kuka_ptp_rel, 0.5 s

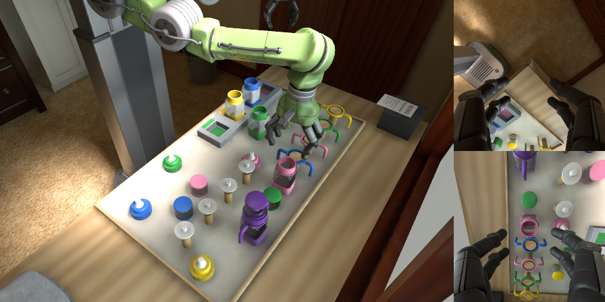R joints -12 39 23 35 139 120 -34, 648 -74 186, 0 -1 -100, -100 -10 0, 72, tips 18 -44 147, 18 44 147, -18 44 147, -18 -44 147. L joints 58 -33 71 74 121 147 -69, 264 484 192, 0 0 -100, 68 74 0, 66, tips 18 41 146, 18 -41 146, -18 -41 146, -18 41 146. Torso joints 766. Base. Camera 883 -626 760, -43 54 -72, 78 62 0

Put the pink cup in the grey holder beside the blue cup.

R: PTP_REL {A1 0.00, A2 -0.34, A3 0.34, A4 -0.09, A5 0.12, A6 -0.20, A7 0.12}
R: GRIP(72.4)
L: PTP_REL {A1 0.05, A2 0.11, A3 -0.40, A4 0.13, A5 0.38, A6 -0.44, A7 0.32}
SET_torso({t1 -45.0})
